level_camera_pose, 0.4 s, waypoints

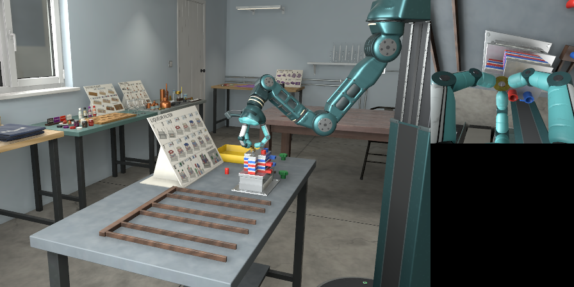R 139 353 1495, -1 100 1, 68 0 74, 21, tips 0 -19 136, 16 9 136, -16 9 136. Base. Camera 1316, 0 22 98, 100 -1 0
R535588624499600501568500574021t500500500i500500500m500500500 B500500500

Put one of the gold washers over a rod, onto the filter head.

R536589618500600500561500579006t500501499i497497497m502497498
